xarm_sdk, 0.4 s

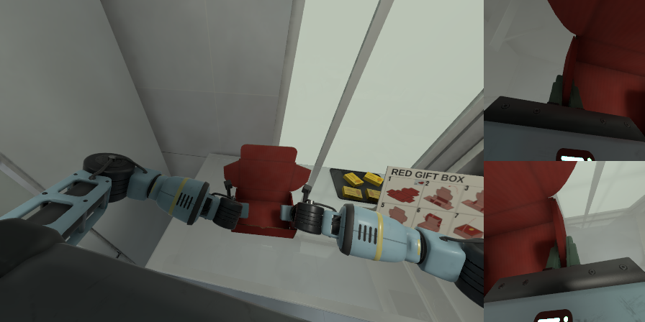R 505 -80 34, 59 8 -80, 14 -99 0, 9. L 477 138 29, 62 9 -78, 14 -99 0, 9. Base. Head 14 40. Camera 113 21 596, 74 18 -65, 24 -97 0
right.set_servo_cartesian([505.5, -79.8, 34.4, -179.9, -36.9, 7.8])
right.set_gripper_position(66)
left.set_servo_cartesian([476.6, 138.3, 29.5, -179.9, -38.6, 7.8])
left.set_gripper_position(68)
base.move(0.0, 0.0, 0.0)
head.move(14.1, 40.4)

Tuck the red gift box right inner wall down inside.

right.set_servo_cartesian([510.4, -84.6, 7.3, -179.8, -38.8, 7.6])
right.set_gripper_position(64)
left.set_servo_cartesian([475.4, 139.3, 17.5, -179.5, -38.6, 7.5])
left.set_gripper_position(0)
base.move(0.0, -0.2, 0.0)
